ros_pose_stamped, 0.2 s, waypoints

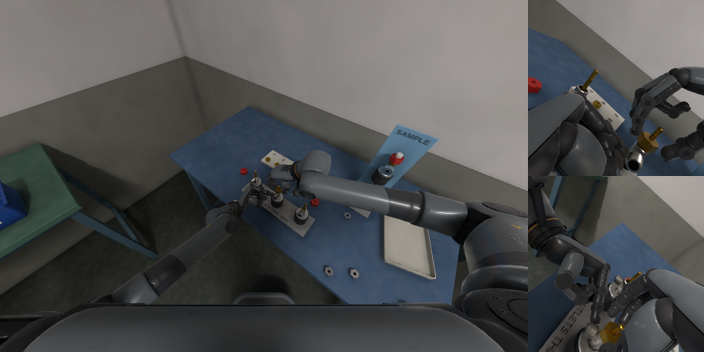R 509 -57 127, 0 0 -100, 61 79 0, 32, tips 17 22 123, 26 71 125, 6 71 124, -13 40 66. L 504 -22 86, 9 -96 -26, -100 -9 0, 0, tips 23 -44 81, 24 -47 124, 6 -44 75, -13 -40 67. Base. Head 0 52. Camera 125 -1 696, 62 0 -79, 0 -100 0
right_pose: {position: {x: 0.5093, y: -0.0572, z: 0.1274}, orientation: {x: 0.323, y: 0.946, z: -0.001, w: 0.002}}
right_gripper: {position: 0.0322}
right_thumb: {thumb_x: 0.0166, thumb_y: 0.0222, thumb_z: 0.1233}
right_index: {index_x: 0.0257, index_y: 0.0710, index_z: 0.1250}
right_middle: {middle_x: 0.0056, middle_y: 0.0709, middle_z: 0.1244}
right_ring: {ring_x: -0.0131, ring_y: 0.0405, ring_z: 0.0664}
left_pose: {position: {x: 0.5040, y: -0.0224, z: 0.0856}, orientation: {x: 0.585, y: -0.534, z: 0.450, w: 0.412}}
left_gripper: {position: 0.0000}
left_thumb: {thumb_x: 0.0234, thumb_y: -0.0439, thumb_z: 0.0806}
left_index: {index_x: 0.0235, index_y: -0.0475, index_z: 0.1239}
left_middle: {middle_x: 0.0056, middle_y: -0.0440, middle_z: 0.0753}
left_ring: {ring_x: -0.0131, ring_y: -0.0401, ring_z: 0.0667}
base: {forward: 0.0000, left: 0.0000, turn_left: 0.000}
head: {pan: 0.000, tilt: 0.907}

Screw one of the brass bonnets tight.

right_pose: {position: {x: 0.5105, y: -0.0582, z: 0.1282}, orientation: {x: 0.137, y: 0.991, z: 0.000, w: 0.002}}
right_gripper: {position: 0.0328}
right_thumb: {thumb_x: 0.0167, thumb_y: 0.0223, thumb_z: 0.1233}
right_index: {index_x: 0.0262, index_y: 0.0710, index_z: 0.1250}
right_middle: {middle_x: 0.0056, middle_y: 0.0712, middle_z: 0.1245}
right_ring: {ring_x: -0.0132, ring_y: 0.0405, ring_z: 0.0665}
left_pose: {position: {x: 0.5042, y: -0.0218, z: 0.0855}, orientation: {x: 0.585, y: -0.534, z: 0.450, w: 0.412}}
left_thumb: {thumb_x: 0.0233, thumb_y: -0.0438, thumb_z: 0.0799}
left_index: {index_x: 0.0235, index_y: -0.0463, index_z: 0.1238}
left_middle: {middle_x: 0.0056, middle_y: -0.0436, middle_z: 0.0755}
left_ring: {ring_x: -0.0130, ring_y: -0.0402, ring_z: 0.0666}
